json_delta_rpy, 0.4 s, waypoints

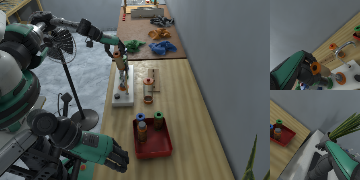R 421 -251 304, 0 0 -100, 100 0 0, 96, tips 15 -12 123, 21 106 124, 4 106 125, -13 107 122, -28 104 102. L 408 358 286, 14 20 -97, -98 -11 -17, 35, tips 16 -22 124, 22 -74 126, 4 -71 125, -12 -66 122, -28 -67 109. Base. Camera 532 -521 806, -3 75 -66, 100 0 -4

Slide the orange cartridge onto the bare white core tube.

{"right": {"position": {"x": 0.2, "y": -0.1, "z": -0.1}, "thumb": {"thumb_x": -0.1, "thumb_y": 0.1, "thumb_z": 0.0}}, "left": {"position": {"x": -3.3, "y": -5.3, "z": -7.5}, "rotation": {"roll": 1.9, "pitch": -1.7, "yaw": -0.1}, "grip": 0.22, "thumb": {"thumb_x": 1.8, "thumb_y": -24.1, "thumb_z": -6.7}, "index": {"index_x": -2.0, "index_y": 18.0, "index_z": -4.0}, "middle": {"middle_x": -0.3, "middle_y": 8.3, "middle_z": -2.9}, "ring": {"ring_x": 0.0, "ring_y": 0.3, "ring_z": 0.0}, "little": {"little_x": 0.1, "little_y": 0.1, "little_z": 0.0}}, "base": {"forward": 0.1, "left": 0.0, "turn_left": 0.0}}
